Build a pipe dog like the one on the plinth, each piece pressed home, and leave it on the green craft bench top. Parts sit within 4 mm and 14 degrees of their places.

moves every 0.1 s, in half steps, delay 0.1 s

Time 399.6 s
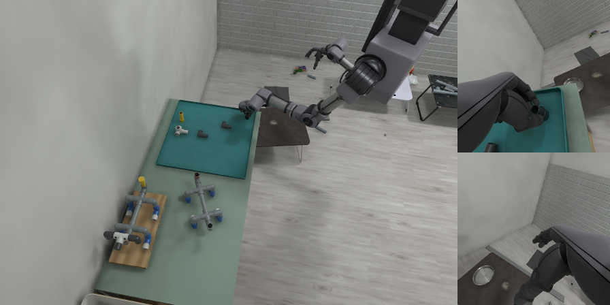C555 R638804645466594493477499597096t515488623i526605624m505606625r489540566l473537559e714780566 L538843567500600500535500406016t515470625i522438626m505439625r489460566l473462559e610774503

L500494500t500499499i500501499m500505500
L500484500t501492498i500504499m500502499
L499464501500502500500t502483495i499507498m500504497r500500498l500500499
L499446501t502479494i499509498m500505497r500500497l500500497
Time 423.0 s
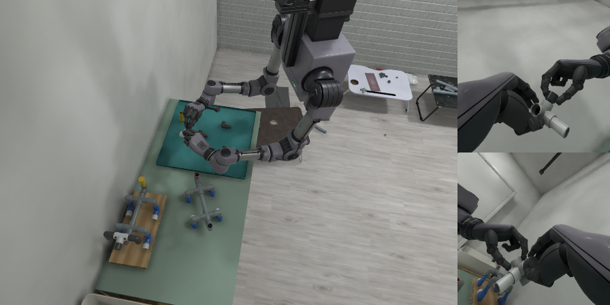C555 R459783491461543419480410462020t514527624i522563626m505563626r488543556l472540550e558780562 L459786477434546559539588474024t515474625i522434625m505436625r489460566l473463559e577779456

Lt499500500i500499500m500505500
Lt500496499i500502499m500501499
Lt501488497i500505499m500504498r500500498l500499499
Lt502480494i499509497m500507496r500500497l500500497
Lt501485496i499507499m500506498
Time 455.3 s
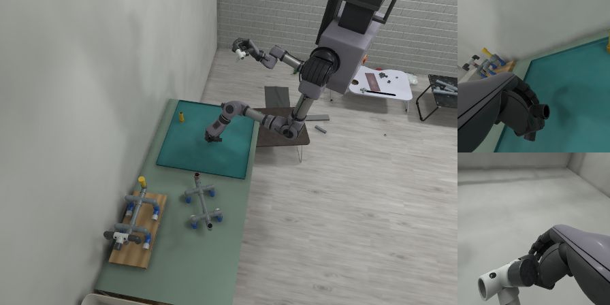C555 R516763618405496469480431570026t513527623i523570626m505566627r488543555l472540551e640780584 L487829508500600500587500549027t516477625i522436625m505434625r488457555l472460551e584780488

B498507500
B498508500
B498509500
B498509500
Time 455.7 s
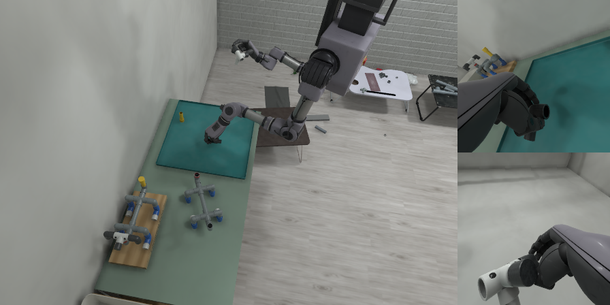C555 R516763616405496469480431570026t513527623i523570626m505566627r488543555l472540551e639780581 L486829505500600500587500549027t516477625i522436625m505434625r488457555l472460551e583780485

B498510500
B498510500
B498510500
B498510500
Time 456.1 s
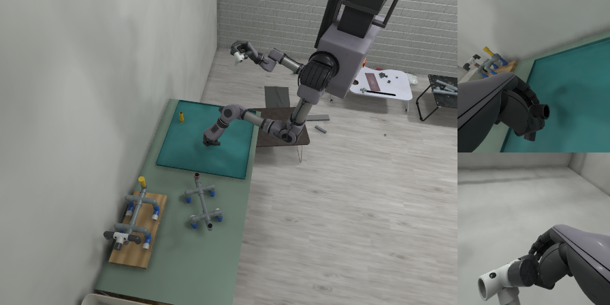C555 R514763612405496469480431570026t513527623i523570626m505566627r488543555l472540551e638780577 L484829501500600500587500549027t516477625i522436625m505434625r488457555l472460551e582780481

B498509500
B498508500
B498507500
Lt500479495i500507498 B499506500
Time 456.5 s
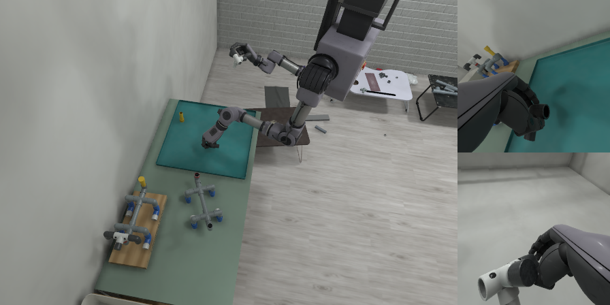C555 R513763608405496469480431570026t513527623i523570626m505566627r488543555l472540551e636780574 L483829497500600500587500549027t516477625i522436625m505434625r488457555l472460551e580780477

B499504500
B499503500
hold
hold
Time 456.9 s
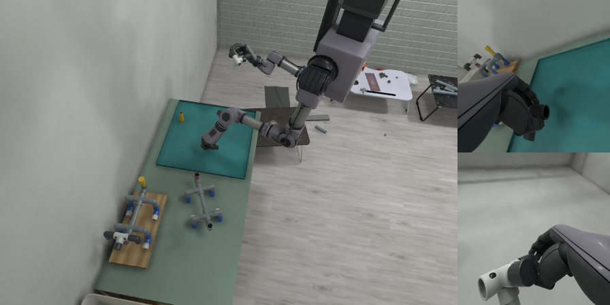C555 R512763606405496469480431570026t513527623i523570626m505566627r488543555l472540551e636780571 L482829495500600500587500549027t515477625i522436625m505434625r488457555l472460551e580780475

Rt502519494 B500502500
B500504500
B499505500
B498506500
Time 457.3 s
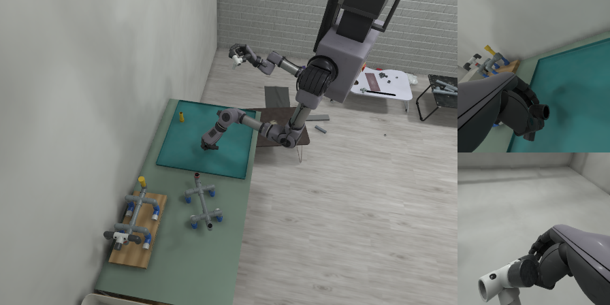C555 R512763605405496469480431570026t512527623i523570626m505566627r488543555l472540551e635780570 L482829494500600500587500549027t515477625i522436625m505433625r488457555l472460551e579780474

B498507500
Lt502479494 B498509500
B498509500
B498510500
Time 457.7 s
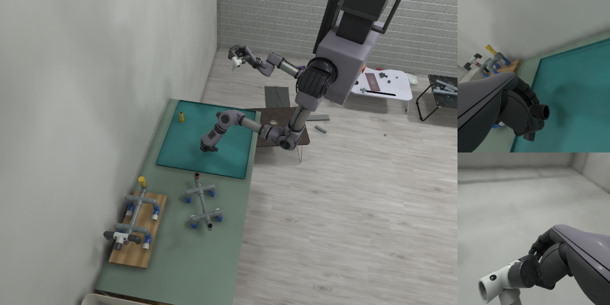C555 R511763601405496469480431570026t511527623i522570626m505566627r488543555l472540551e634780567 L481829491500600500587500549027t515477625i522436625m505433625r488457555l472460551e578780471

B498510500
B498510500
B498510500
B498509500
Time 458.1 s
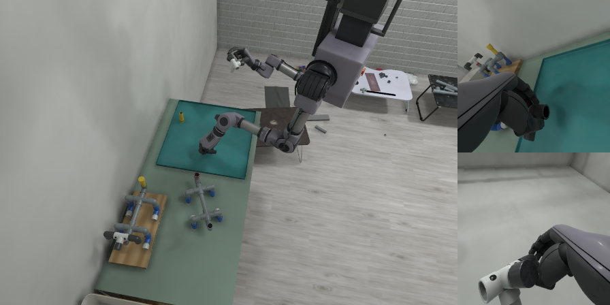C555 R509763598405496469480431570026t511527623i522570626m505566627r488543555l472540551e633780564 L480829488500600500587500549027t515477625i522436625m505433625r488457555l472460551e577780468

B498508500
B498507500
B498506500
Rt504519495 B499505500
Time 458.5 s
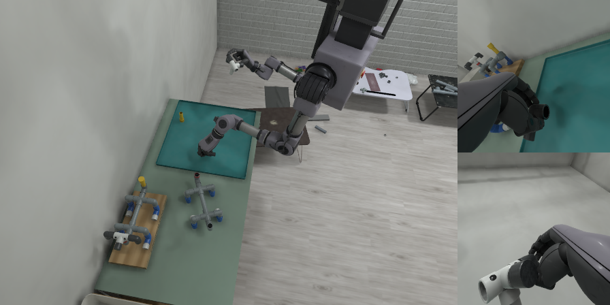C555 R508763594405496469480431570026t511527623i523570626m505566627r488543555l472540551e631780559 L478829484500600500587500549027t515477625i522436625m505433625r488457555l472460551e575780463

B499504500
hold
hold
B500502500
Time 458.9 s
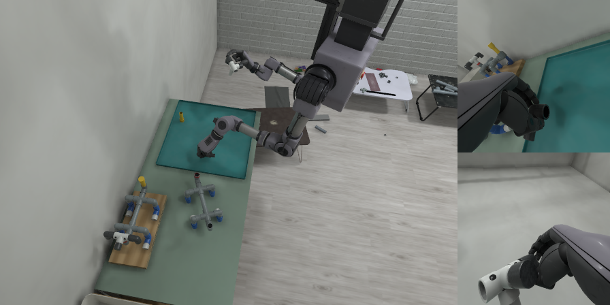C555 R508763592405496469480431570026t512527623i522570626m505566627r488543555l472540551e631780558 L478828482500600500587500549027t515477625i522436625m505433625r488457555l472460551e575780462

B499505500
B499507500
B498508500
B498509500
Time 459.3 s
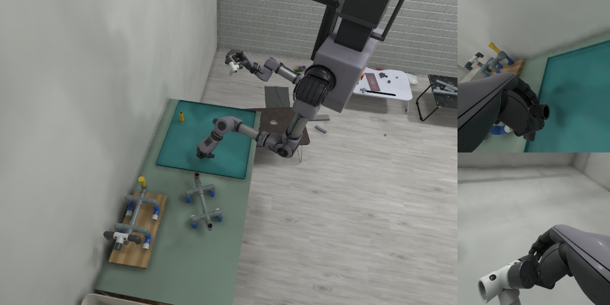C555 R507763591405496469480431570026t512527623i522570626m505566627r488543555l472540551e630780556 L477829480500600500587500549027t515477625i522436625m505433625r488457555l472460551e574780460

B498509500
B498508500
B498507500
B499505500
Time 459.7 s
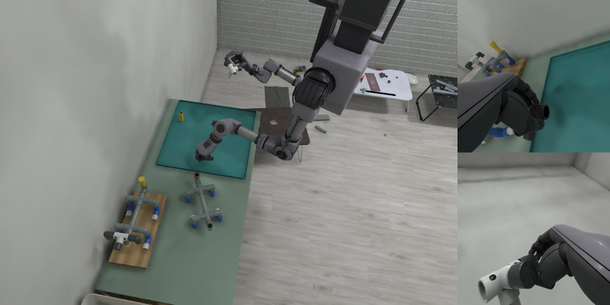C555 R506763587405496469480431570026t512527623i522570626m505566627r488543555l472540551e629780553 L476828477500600500587500549027t515477625i522436625m505433625r488457555l472460551e573780457

Lt503479494m500514493
hold
hold
hold
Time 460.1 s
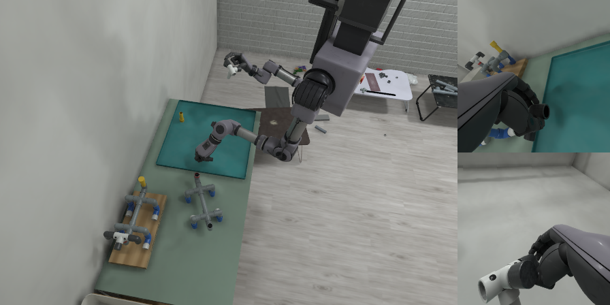C555 R505763586405496469480431570026t512527623i522570626m505566627r488543555l472540551e629780552 L476829476500600500587500549027t516477625i522436625m505434624r488457555l472460551e573780456

hold
L503504505502504496500t500479494
R500500500498498501500 L508508511504508492500
R498500497496496501500 L514514524508516487500
